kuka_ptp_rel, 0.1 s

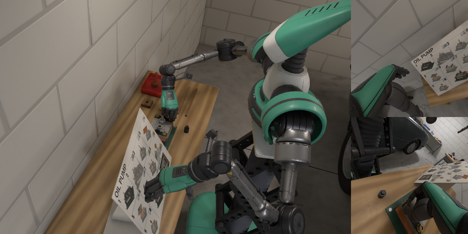R joints 50 48 -62 94 99 -74 -74, 403 -136 85, -1 0 -100, -31 95 0, 0, tips 20 37 123, 17 60 124, 7 43 67, -9 40 60, -21 40 54. L joints 2 56 41 118 66 -101 4, 371 465 343, 0 0 -100, -100 0 0, 96, tips 15 12 123, 21 -106 124, 4 -106 125, -13 -107 122, -28 -104 102. Torso joints 371. Base. Camera 390 1023 1132, 0 -74 -67, -99 -9 11

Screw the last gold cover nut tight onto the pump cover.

R: PTP_REL {A1 -0.05, A2 0.11, A3 0.08, A4 0.08, A5 0.04, A6 0.10, A7 0.07}
R: GRIP(0.9)
L: PTP_REL {A1 -0.03, A2 -0.05, A3 0.12, A4 0.16, A5 0.01, A6 -0.10, A7 0.05}
